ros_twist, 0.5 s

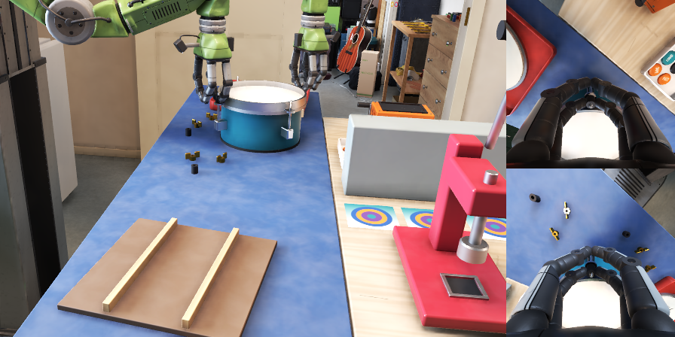R 444 -90 127, 0 0 -100, -59 81 0, 0, tips 18 -5 146, 18 8 146, -18 13 146, -18 -13 146. L 671 78 127, 0 -1 -100, 59 -81 1, 0, tips 18 6 146, 18 -7 146, -18 -12 147, -18 14 147. Base. Camera 625 -1258 459, -6 92 -40, 100 8 4

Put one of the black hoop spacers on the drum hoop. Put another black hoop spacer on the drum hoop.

right_twist: {linear: {x: 0.000, y: 0.000, z: -0.002}, angular: {x: 0.00, y: 0.00, z: 0.00}}
right_gripper: {position: 0.024}
right_thumb: {thumb_x: 0.000, thumb_y: -0.036, thumb_z: 0.002}
right_index: {index_x: 0.000, index_y: 0.031, index_z: 0.005}
right_middle: {middle_x: 0.000, middle_y: 0.021, middle_z: 0.006}
right_ring: {ring_x: 0.000, ring_y: -0.022, ring_z: 0.003}
left_twist: {linear: {x: 0.001, y: 0.000, z: 0.000}, angular: {x: 0.00, y: 0.00, z: 0.00}}
left_gripper: {position: 0.023}
left_thumb: {thumb_x: 0.000, thumb_y: 0.033, thumb_z: 0.003}
left_index: {index_x: 0.000, index_y: -0.033, index_z: 0.003}
left_middle: {middle_x: 0.000, middle_y: -0.023, middle_z: 0.004}
left_ring: {ring_x: 0.000, ring_y: 0.024, ring_z: 0.005}
cmd_vel: {linear: {x: 0.000, y: 0.000}, angular: {z: 0.000}}
